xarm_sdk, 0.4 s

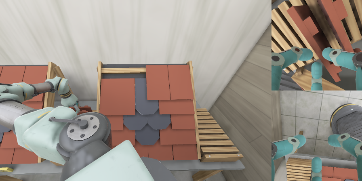R 299 -496 1283, 0 0 -100, -56 83 0, 41, tips 0 -29 147, 25 14 147, -25 14 147. L -31 706 993, 0 0 -100, 55 83 0, 18, tips 0 19 144, 14 -8 143, -14 -8 143. Base. Head 56 38. Camera 70 72 1547, 45 65 -62, 82 -57 0
right.set_servo_cartesian([298.7, -495.9, 1283.1, -179.8, 0.2, -145.8])
right.set_gripper_position(246)
right.move_thumb(0.0, -28.6, 146.9)
right.move_index(24.8, 14.4, 146.9)
right.move_middle(-24.8, 14.1, 146.7)
left.set_servo_cartesian([-30.6, 706.3, 992.8, 179.9, 0.0, 146.5])
left.set_gripper_position(106)
left.move_thumb(0.0, 18.9, 144.1)
left.move_index(13.8, -8.1, 143.2)
left.move_middle(-13.7, -7.8, 143.5)
base.move(0.0, 0.0, 0.0)
head.move(55.5, 37.9)

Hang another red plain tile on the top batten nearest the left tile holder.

right.set_servo_cartesian([298.6, -496.0, 1283.1, -179.9, 0.2, -145.8])
right.set_gripper_position(245)
right.move_index(25.2, 14.4, 147.0)
right.move_middle(-25.5, 14.5, 146.5)
left.set_servo_cartesian([-30.1, 706.7, 967.3, 179.8, -0.1, 146.5])
left.set_gripper_position(184)
left.move_thumb(0.0, 22.9, 146.1)
left.move_index(19.8, -11.1, 146.2)
left.move_middle(-20.8, -11.7, 146.9)
head.move(55.4, 37.9)
